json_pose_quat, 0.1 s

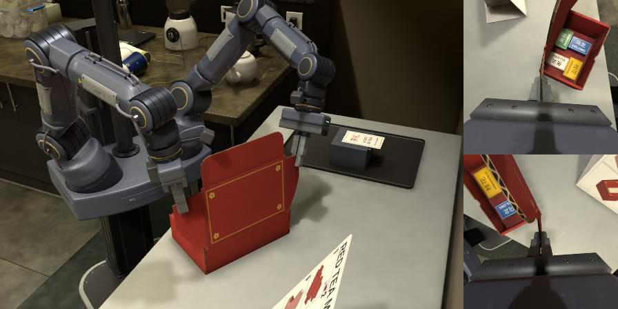R 558 -107 195, 13 11 -99, 92 -38 7, 2. L 558 209 185, 24 -44 -87, -93 -36 -8, 2. Base. Camera 1287 -464 796, -71 48 -51, 57 82 -3
{"right": {"position": [0.558, -0.107, 0.195], "rotation": [0.011, -0.827, -0.556, -0.084], "gripper": 0.002}, "left": {"position": [0.558, 0.209, 0.185], "rotation": [0.114, 0.791, -0.554, 0.232], "gripper": 0.002}, "base": [0.000, 0.000, 0.000]}

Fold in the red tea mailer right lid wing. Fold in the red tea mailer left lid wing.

{"right": {"position": [0.548, -0.103, 0.193], "rotation": [0.000, -0.871, -0.480, -0.101], "gripper": 0.000}, "left": {"position": [0.545, 0.203, 0.183], "rotation": [0.092, 0.831, -0.483, 0.259], "gripper": 0.000}}
